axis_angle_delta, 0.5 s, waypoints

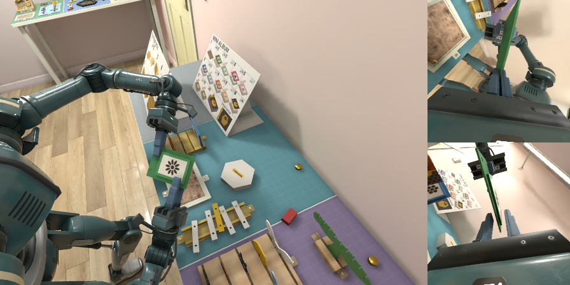R 447 -64 161, 59 59 56, -40 -39 83, 26. L 420 37 192, -50 -71 -49, -37 -34 87, 2. Base. Camera 434 -433 711, 22 62 -75, 91 -40 -7

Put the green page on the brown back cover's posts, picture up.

right position: -0.3 -0.1 -0.2; rotation: 0.94 0.34 0.00 0.5
left gripper: 0.0
base: 0.0 0.0 0.0
